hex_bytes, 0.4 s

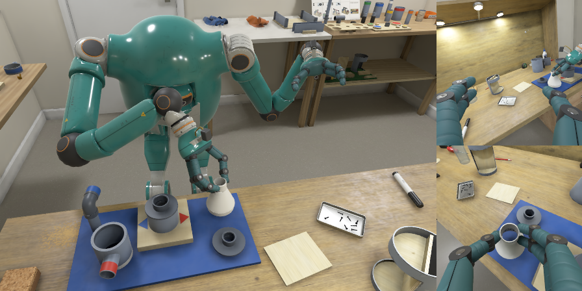R 6 502 517, 54 70 -48, -67 2 -74, 24, tips 0 -21 145, 12 21 146, -12 20 146. L 299 353 783, -15 6 -99, -94 31 16, 113, tips 0 66 146, 12 -64 147, -12 -64 147. Base. Camera 612, 1 60 80, 100 -1 0

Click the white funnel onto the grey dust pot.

A3C96856E929862C20EC08008008008008008008008008007ED83393D6B491135243580079B80580085C80380085C803800800800
